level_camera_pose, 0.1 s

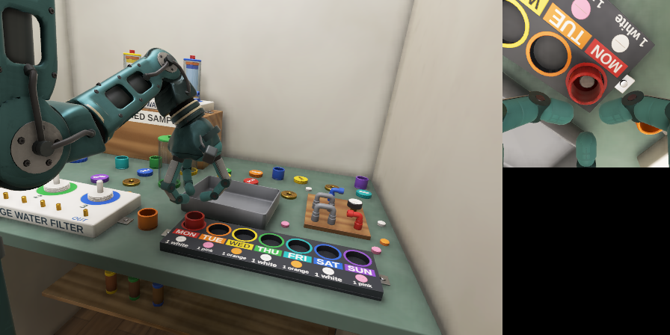R -92 252 529, 0 100 1, -100 0 8, 26, tips 0 -21 137, 18 11 137, -18 10 137. Base. Camera 317, 3 31 95, 100 -9 0
R477563382500600501400500508026t500500500i500500500m500500500 B500500500

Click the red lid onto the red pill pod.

R478561385500600501400500505042t500490500i509505500m490506500
